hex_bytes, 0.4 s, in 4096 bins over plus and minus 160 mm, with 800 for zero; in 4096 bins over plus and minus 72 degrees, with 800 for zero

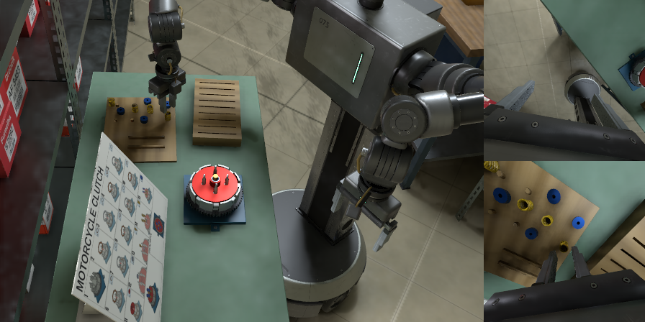R -130 1087 1187, 0 100 0, 65 0 76, 28. L 323 858 609, 0 100 0, -62 0 78, 110. Camera 1151, 7 74 67, 100 -9 0

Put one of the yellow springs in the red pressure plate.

7FE7F5945800800800BDA800800800800800800000
